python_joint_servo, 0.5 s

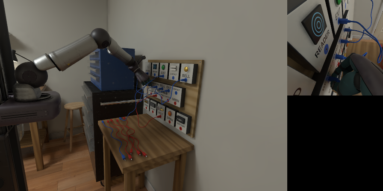R joints 0 59 46 63 96 -72 -16, 753 154 293, 64 19 -74, 1 -97 -25, 0, tips 11 38 123, 16 58 126, 7 45 63, -10 43 56, -22 42 51. Torso joints 729. Base. Camera 200 -785 456, 46 86 -23, 89 -46 4
arm.servo_j([-0.005, 1.023, 0.801, 1.094, 1.673, -1.257, -0.285])
arm.gripper.move(0.000)
arm.move_thumb(0.011, 0.038, 0.123)
arm.move_index(0.016, 0.058, 0.126)
arm.move_middle(0.007, 0.045, 0.063)
arm.move_ring(-0.010, 0.043, 0.056)
arm.move_little(-0.022, 0.042, 0.051)
torso.move(0.729)
base.move(0.000, 0.000, 0.000)

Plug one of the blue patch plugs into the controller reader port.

arm.servo_j([0.021, 0.982, 0.811, 1.170, 1.679, -1.250, -0.259])
arm.move_thumb(0.011, 0.036, 0.123)
arm.move_index(0.016, 0.061, 0.126)
arm.move_middle(0.007, 0.045, 0.062)
arm.move_ring(-0.011, 0.043, 0.056)
base.move(0.000, 0.000, 0.001)
